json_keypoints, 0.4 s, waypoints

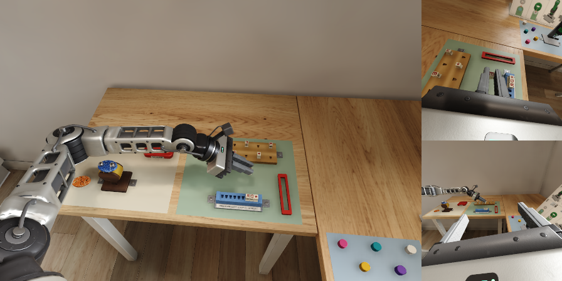R 300 -252 289, 59 80 -7, 80 -57 18, 110. L 554 229 88, 64 -52 -56, -63 -77 -1, 12. Camera 259 -53 715, 33 53 -78, 83 -55 -3
{"right": {"points": [229.6, -348.7, 297.6, 248.4, -215.0, 277.8, 352.4, -289.4, 300.9]}, "left": {"points": [476.5, 291.4, 155.7, 543.6, 216.7, 88.1, 563.7, 241.3, 88.4]}}

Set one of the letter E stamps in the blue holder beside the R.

{"right": {"points": [229.3, -348.6, 297.7, 248.3, -214.9, 277.8, 352.3, -289.5, 300.9]}, "left": {"points": [427.7, 253.6, 145.0, 498.1, 182.9, 77.6, 510.8, 198.4, 77.6]}}
